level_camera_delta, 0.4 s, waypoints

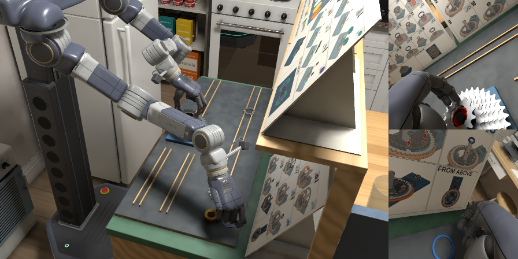R 121 865 732, 0 100 0, 46 0 -89, 31, tips 16 15 108, 16 79 108, 6 44 74, -10 40 66, -21 39 60. L 1 786 1137, 1 100 0, -98 1 17, 49, tips 15 -15 124, 24 -78 125, 6 -80 125, -10 -43 56, -22 -42 51. Base. Camera 899, 2 61 80, 100 -3 0

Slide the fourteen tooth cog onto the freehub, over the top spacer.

R500500500500500500501t500500500i500500500m500500499r500500500l501500500 L501506501502499495485t501488498i500504500m500508498r500500500l500500500 B500500500
